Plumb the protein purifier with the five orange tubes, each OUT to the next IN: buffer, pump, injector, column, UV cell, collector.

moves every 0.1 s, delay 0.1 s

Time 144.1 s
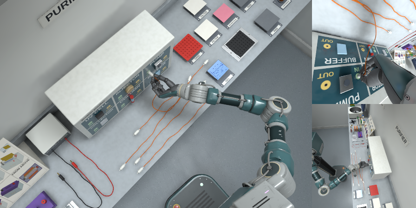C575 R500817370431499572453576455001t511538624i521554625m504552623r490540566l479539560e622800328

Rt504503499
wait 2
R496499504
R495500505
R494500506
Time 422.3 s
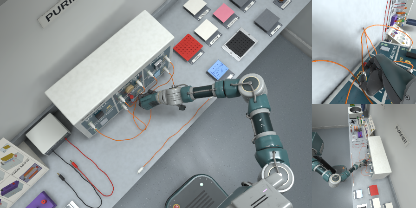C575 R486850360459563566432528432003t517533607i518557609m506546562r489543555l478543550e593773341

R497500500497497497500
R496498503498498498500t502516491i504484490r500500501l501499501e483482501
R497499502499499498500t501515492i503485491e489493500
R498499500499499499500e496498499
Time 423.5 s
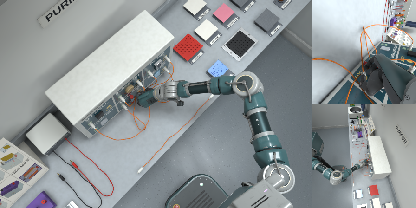C575 R484850362458567562436527428003t517533607i519557609m506546562r490543556l478542551e586767342

Rt504528481i506474479
hold
hold
R496499503
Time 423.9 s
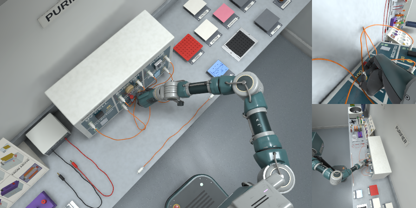C575 R484850362458567562436527428003t517534607i518557609m506546562r490543556l478542551e586767342

R493499506
R493498505
R494498504
hold
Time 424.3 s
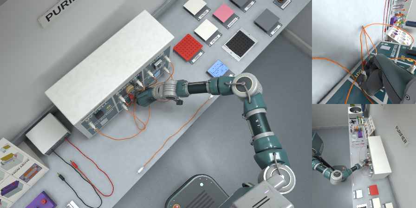C575 R482850363459567561437527428003t519534607i518557609m506546562r490543556l478542551e585768341

hold
hold
R499498499
R500499498
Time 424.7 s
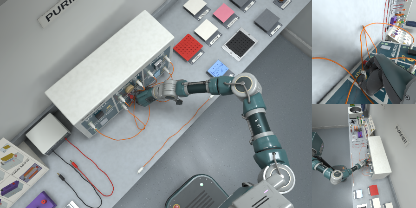C575 R482850363458567561437527428003t519534607i518557609m506546562r490543556l478542551e585768341

hold
hold
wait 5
R500499498t502525483i506476481m500499501r500500501l500500501
R500498497t500515491i503487490m500499505r500499502l500500503
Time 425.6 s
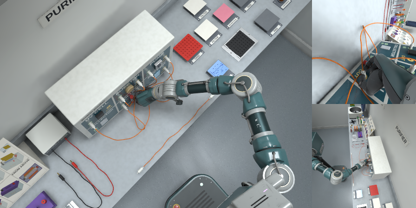C575 R482850363458567562436527428003t519534607i518557609m506545562r490543556l478542551e585768341

Rt499501499i500502497m500498509r500499505l501498506
R501499497t498496499i499507498m500500507r500498505l501498507
R503499496t498494500i499508499m500500506
R504500494501500500500t499494500i499507500m500499504r500500502l501499503
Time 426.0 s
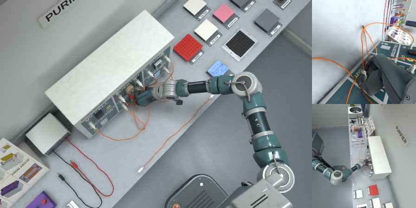C575 R483850363458567562436527428008t517531606i518563607m506544571r490541562l478540558e586767342

R506500492505499500500t500498500i500502500m500499503r500500502
R507500491509497501500r500500502
R507500491511496502500t500501500r500500502
R508502490516494502500i500499500r500500502e529539495
